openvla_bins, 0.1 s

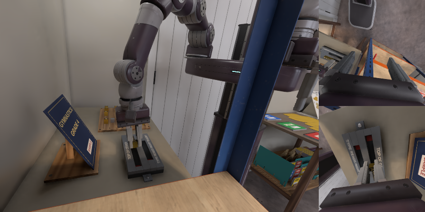R -80 118 467, 1 94 35, -94 12 -30, 17. L 254 -19 331, -11 95 30, 60 30 -74, 94. Base. Camera 1166, 11 -95 -30

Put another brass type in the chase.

128 129 129 128 128 128 27 128 128 128 128 128 128 255 128 128 128
